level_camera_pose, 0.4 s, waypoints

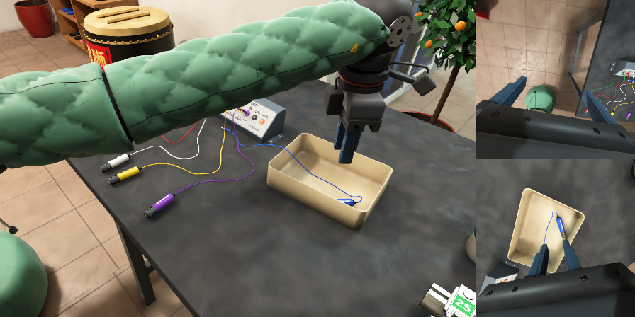R 184 331 433, 2 100 -1, -3 0 -100, 28. L -288 146 1039, 0 100 0, 60 0 -80, 110. Camera 455, 1 63 78, 100 -1 0
R546583358502600499497500400028 L428536510500600500560500420110

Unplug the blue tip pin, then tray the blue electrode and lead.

R522583383500600500452500412032 L428537510500600500560500420110
